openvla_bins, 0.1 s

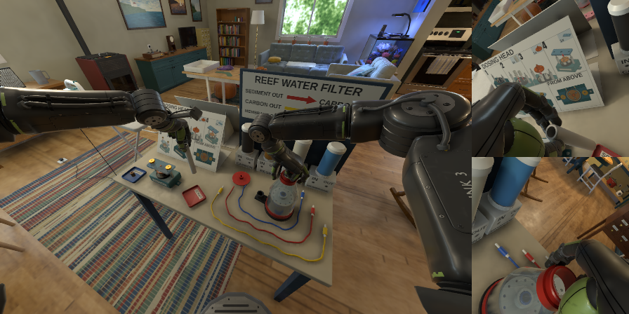R 180 72 565, 0 76 65, 98 14 -16, 67, tips 5 7 123, 25 86 125, 7 93 125, -10 40 59, -21 40 53. L -184 -41 572, 1 74 67, 2 67 -74, 13, tips 15 -30 125, 24 -59 125, 7 -58 125, -10 -43 56, -22 -42 51. Base. Head 0 42. Camera 625, -1 -75 -67

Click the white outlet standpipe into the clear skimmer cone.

128 128 128 128 128 128 170 129 128 129 128 128 128 127 125 129 128 128 128 128 127 132 128 128 128 128 128 128 1 128 128 128 128 128 128 128 128 128 128 128 128 128 128 128 128 128 128 128 128
